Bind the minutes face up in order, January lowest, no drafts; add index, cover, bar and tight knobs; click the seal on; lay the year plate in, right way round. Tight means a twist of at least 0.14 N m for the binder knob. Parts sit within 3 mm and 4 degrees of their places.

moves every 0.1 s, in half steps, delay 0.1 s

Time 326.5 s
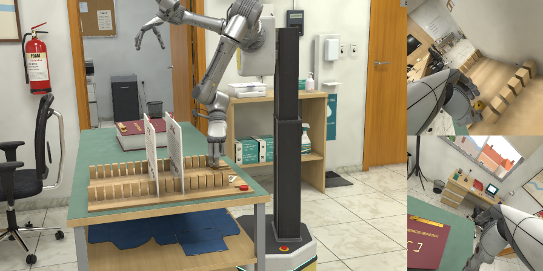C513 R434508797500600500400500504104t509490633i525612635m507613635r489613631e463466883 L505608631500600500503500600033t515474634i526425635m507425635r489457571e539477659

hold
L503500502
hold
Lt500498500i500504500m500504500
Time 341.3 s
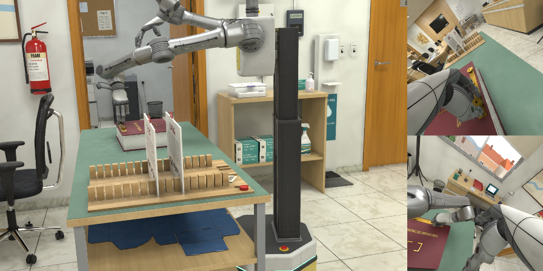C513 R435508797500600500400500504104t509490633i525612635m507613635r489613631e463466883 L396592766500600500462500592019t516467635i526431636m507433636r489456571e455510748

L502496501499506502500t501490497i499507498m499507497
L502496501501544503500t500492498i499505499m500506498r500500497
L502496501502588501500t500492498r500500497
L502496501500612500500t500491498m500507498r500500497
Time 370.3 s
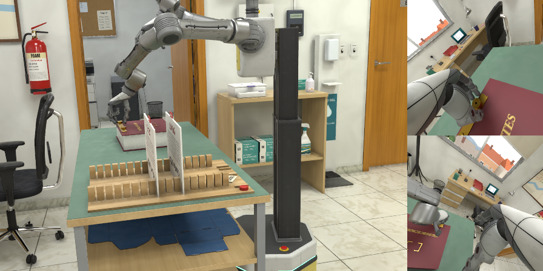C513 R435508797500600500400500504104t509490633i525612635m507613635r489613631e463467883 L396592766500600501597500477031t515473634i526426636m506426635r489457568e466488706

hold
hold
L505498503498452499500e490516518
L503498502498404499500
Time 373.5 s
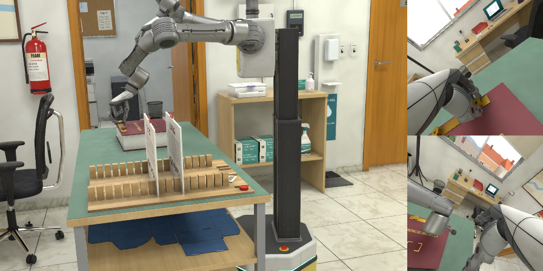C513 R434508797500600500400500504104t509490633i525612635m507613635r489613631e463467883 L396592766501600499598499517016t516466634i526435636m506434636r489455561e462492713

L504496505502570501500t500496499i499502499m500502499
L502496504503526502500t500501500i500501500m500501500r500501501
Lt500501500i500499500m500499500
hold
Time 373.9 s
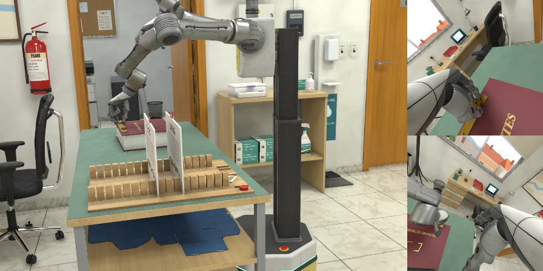C513 R434508797500600500400500504104t509490633i525612635m507613635r489613631e463467883 L396592766500600500597500476018t515468635i526434636m506433636r489455561e466489706

Lt500501500i500498500
Lt500502499i500497500m500498499
L503498502500500500500t499506499i500493500m500494499r500500502
L503498502t499505500i500493500m501493499r500501506
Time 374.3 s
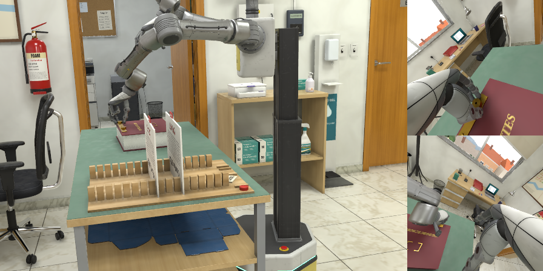C513 R435508797500600500400500504104t509490633i525612635m507613635r489613631e463467883 L396592766500600500597500476022t515469634i526432636m506430635r489456562e466489706

Lt500503500m501496500r500501506
Lr500501506
Lt500499500r500500504
Lr500500503
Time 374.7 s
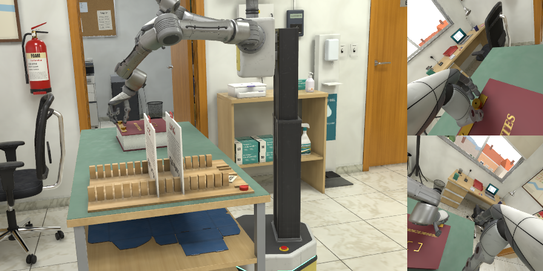C513 R435508797500600500400500504104t509490633i525612635m507613635r489613631e463467883 L396592766500600500597500476032t515473634i526426636m507425635r489457569e466489706

hold
hold
L503500502498454499500
L502500501498406499500
L499496504499386502500
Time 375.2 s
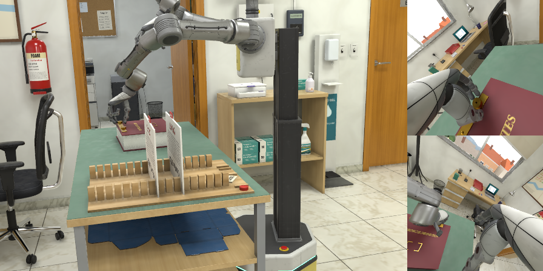C513 R435508797500600500400500504104t509490633i525612635m507613635r489613631e463467883 L397592766501600500599499489031t515473634i526426636m507425635r489457571e465489707

L499496504499382502500
L502498504497382501500
L504500501496382499500
L504498501496382499500
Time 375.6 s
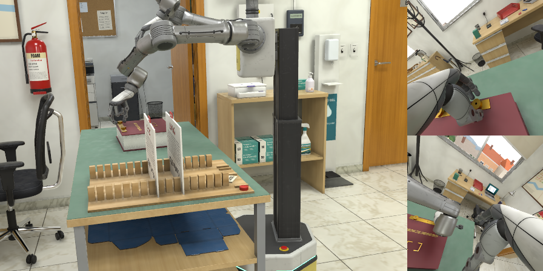C513 R434508798500600500400500504104t509490633i525612635m507613635r489613631e463467883 L396592766500600502573499568031t515473634i526426636m507425635r489457571e459495722

L503498502498382499500
L503500502498382499500
L506500502498386499500t500499500i500503500m500501500
L506498502498426499500t501496500i500506500m500505500
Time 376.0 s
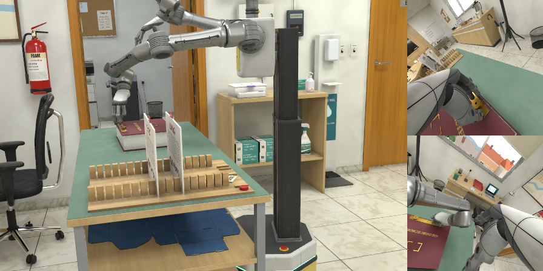C513 R434508797500600500400500504104t509490633i525612635m507613635r489613631e463467883 L396592765500600501493499600031t515473634i526426636m507425635r489457571e455506740

L506498502498472499500i500506500
L504498501t501496500i499506500m500505500
Lt501496500i499506500m500505500
Li500507499m500505500
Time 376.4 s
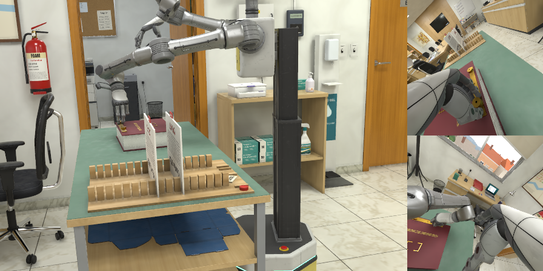C513 R435508798500600500400500504104t509490633i525612635m507613635r489613631e463467883 L396592766500600500461500592022t515469634i526432636m507430635r489457571e455511748

Lt500501500i500502499m500501500
Lt500496499i499503499m500502499
Lt501491497i499505498m500503498r500500497
Lt501488497i499506498m499505498
L503496502500506500500t501490497i499507498r500500497
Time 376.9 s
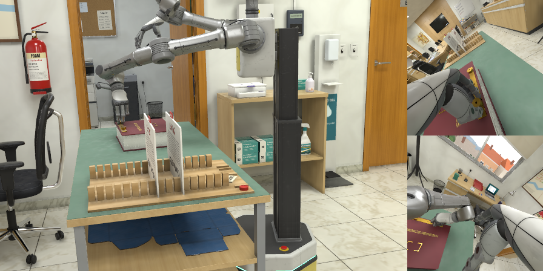C513 R434508797500600500400500504104t509490633i525612635m507613635r489613631e463467883 L396592765500600500461500592018t516467634i526434636m507432635r489457570e455511748

L502496501499544502500t501490498m500506498r500500497
L502496501501590503500t500491498r500500497
L504496501502612501500t500491498r500500497
L504496501500618500500t500491497r500499497
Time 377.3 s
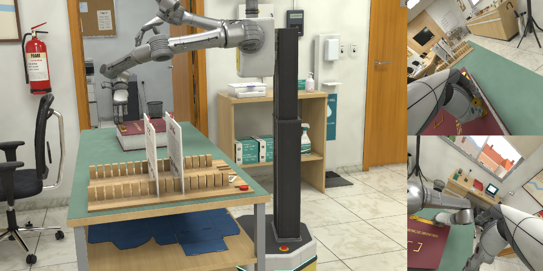C513 R434508798500600500400500504104t509490633i525612635m507613635r489613631e463467883 L396592766499600500494500600016t516466634i526435636m507432635r489457566e455506741

L503496502500616500500t500490497r500499497
L503498502501616498500t500490497r500499497
L503496502501616498500t500490497r500499498
L504496501502614501500t500490497r500499498
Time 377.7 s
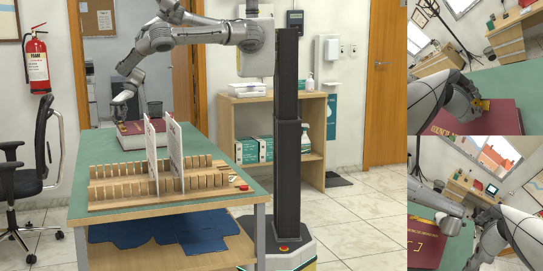C513 R434508797500600500400500504104t509490633i525612635m507613635r489613631e463467883 L396592766500600500574500568016t516466634i526436635m507433635r489456562e458495723

L504498501502612501500t500490497r500498499
L504498501503608499500t500491498e526484448
L503496499503574499500t500496499i500502499m500502499r500500501
L500496500503530502500t500501500i500501500m500501500r500501501
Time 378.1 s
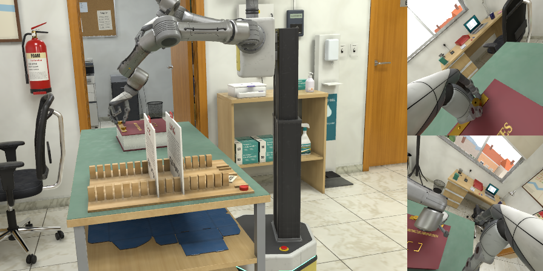C513 R434508797500600500400500504104t509490633i525612635m507613635r489613631e463467883 L397592766501600499599499490016t516466634i526435636m507432635r489454561e465490708

Li500499500m500499500
L502496501t500501500
Li500498500m500499500
Lt500501500i500498500m500498500
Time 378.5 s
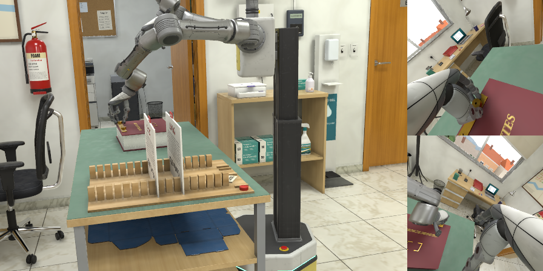C513 R435508798500600500400500504104t509490633i525612635m507613635r489613631e463467883 L396592766500600500597500476020t515468634i526434636m507431636r489455561e466489706

Lt499505500i500494500m500495500r500501501
Lt499507500i500493500r500502505
Lt499505500r500501506
Lt500501500r500501506
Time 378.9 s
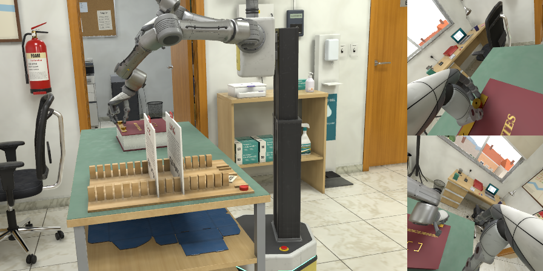C513 R434508797500600500400500504104t509490633i525612635m507613635r489613631e463467883 L396592766500600501597500477029t515473634i526429636m507427636r489456563e466489706

Lt500498500r500500505
hold
Lr500500502
hold
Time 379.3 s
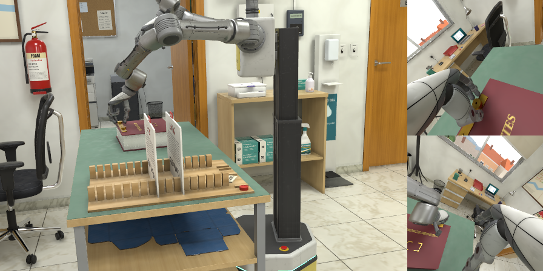C513 R435508797500600500400500504104t509490633i525612635m507613635r489613631e463467883 L396592766500600501597500477031t515473634i526426636m507426636r489456570e466489706

hold
L505500503498452499500
L503498502498402499500
L499496504499384502500
L501496506497382501500
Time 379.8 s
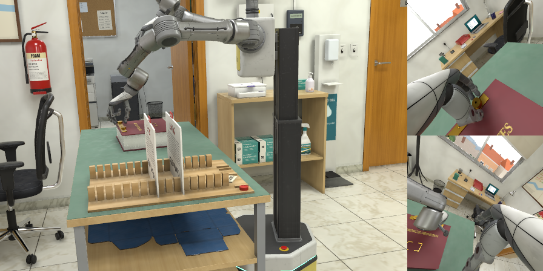C513 R435508797500600500400500504104t509490633i525612635m507613635r489613631e463467883 L396592765501600501599499512031t515473634i526426636m507426636r489457571e464491710

L502498504497382501500
L502498501497382501500
L503498499496382499500
L503498502497382498500
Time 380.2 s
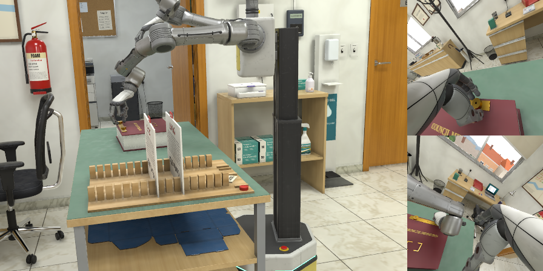C513 R434508797500600500400500504104t509490633i525612635m507613635r489613631e463467883 L396592766500600502554499584031t515473634i526426636m507426636r489457571e457498726

L505498503498382499500
L505498503498390499500t500499500i499503500m500502500
L506498502498432499500t501496501i499506500m500506500
Li500506500
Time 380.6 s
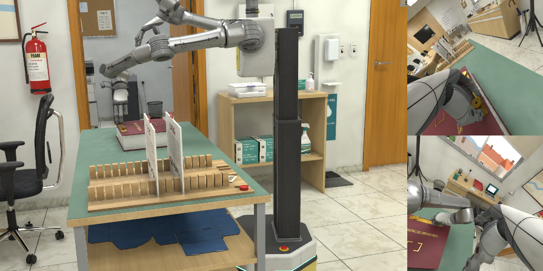C513 R434508798500600500400500504104t509490633i525612635m507613635r489613631e463466883 L396592766500600501471499596030t515473634i526427636m507426636r489457571e455509745

L506498499499498502500t501495500i500506500m500506500
Lt501494500i500501500m500506500
Lt501494500m500506500
Lt500497499i500503499m499502499
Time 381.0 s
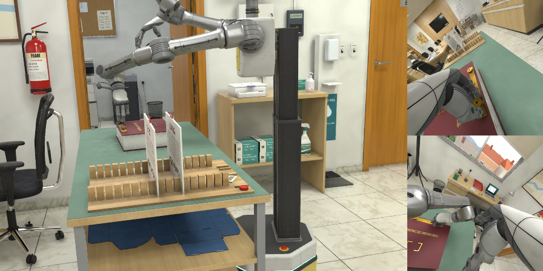C513 R435508797500600500400500504104t509490633i525612635m507613635r489613631e463466883 L396592765500600500461500592019t515468635i526433636m507433636r489457571e455510747

L502498501t501493497i500506498m499504497r500500499
L502498501500508500500t501491497m499505497r500500497
L502498501500548500500t501491498
L502496501500592500500t501491498i499506499r500500497
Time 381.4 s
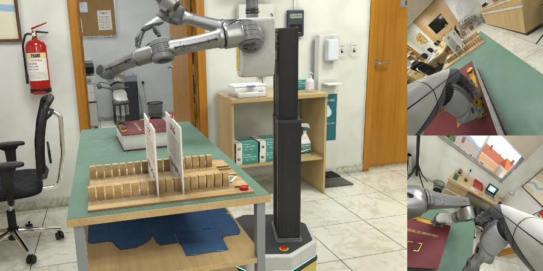C513 R434508797500600500400500504104t509490633i525612635m507613635r489613631e463467883 L396592766500600500464500593017t516467634i526433635m507434635r489457570e455510747

L502496501500614500500t501490498m500506498r500500497
L502496501500618500500t501489497i498507498m500506497r500500497
L503496502500616500500t501489497r500500497
L503498502500616500500t500489496r500499497
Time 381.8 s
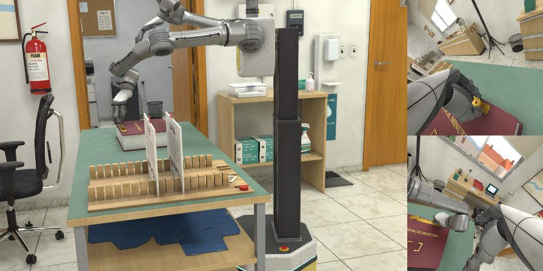C513 R435508797500600500400500504104t509490633i525612635m507613635r489613631e463467883 L396592766500600500540500592016t516466634i526434636m506434636r489457566e456500731

L503496502503616499500t500489497r500499497
L503496502503614499500t500489497r500499497
L504496501503612499500t500489497r500499498
L506498502503606499500t500491498i499505499m501505499e525486449
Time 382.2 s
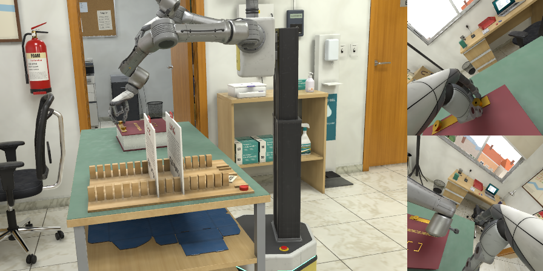C513 R434508797500600500400500504104t509490633i525612635m507613635r489613631e463467883 L396592766500600499596500528016t516466634i526435635m506434635r489456562e462492713

L503496502502568501500t500496499i500502499m500502499
L501496503503526502500t500501500i500501500m500501500r500501501
Lt500501500i500500499m500500499
L503496502t500501500i500499500m500499500
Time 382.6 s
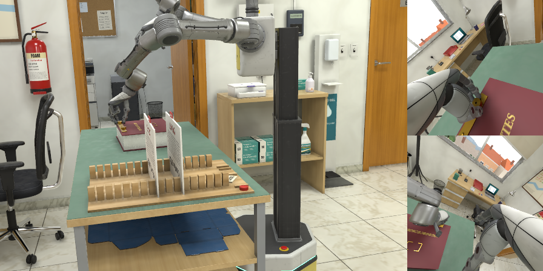C513 R434508797500600500400500504104t509490633i525612635m507613635r489613631e463466883 L396592766500600499597500476018t516467634i526434635m506433635r489455561e466489706

Li500498500
Lt500502500i500497501m500498500
Lt499506499i500493500m500494499r500500502
Lt499505500m500493499r500501505
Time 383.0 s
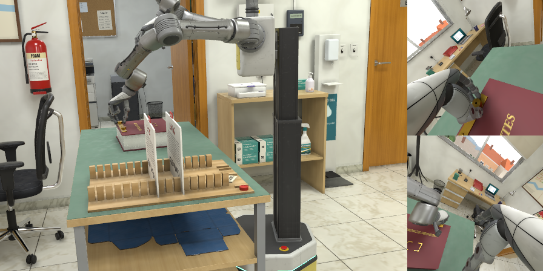C513 R434508797500600500400500504104t509490633i525612635m507613635r489613631e463466883 L396592766500600500597500476021t515469634i526432635m506431636r489456562e466489706

Lt500503500m500496500r500501506
Lr500500506
Lr500500504
Lm501501500r500500503
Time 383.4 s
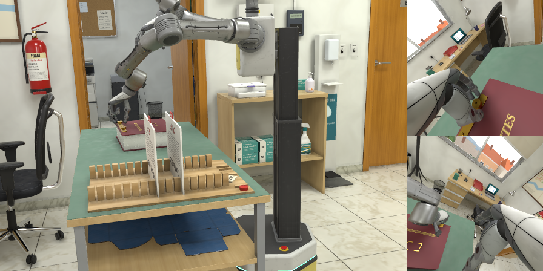C513 R435508797500600500400500504104t509490633i525612635m507613635r489613631e463466883 L396592766500600500597500476032t515473634i526426635m506425635r489457568e466489706

hold
hold
L503500502498452499500
L502498501498402499500
